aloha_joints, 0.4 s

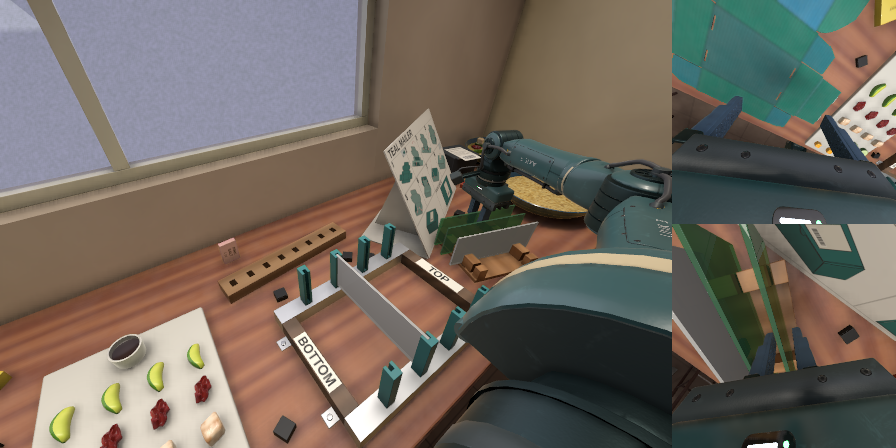R joints 59 82 -63 53 -91 84 -100, 357 -700 59, 0 0 -100, 94 -35 0, 24. L joints 108 88 -89 115 -81 107 -134, 340 418 216, 0 0 -100, 30 -95 0, 110. Torso joints 396. Base. Camera 99 -52 490, 65 -48 -59, -60 -80 0
[1.891, 1.531, -1.552, 2.009, -1.411, 1.871, -2.334, 1.00, 1.033, 1.425, -1.104, 0.921, -1.593, 1.472, -1.738, 0.22, 0.396, 0.000, 0.000, 0.000]

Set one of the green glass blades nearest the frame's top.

[1.891, 1.531, -1.552, 2.009, -1.411, 1.871, -2.334, 1.00, 1.032, 1.425, -1.104, 0.921, -1.593, 1.471, -1.738, 0.02, 0.396, 0.000, 0.000, 0.000]
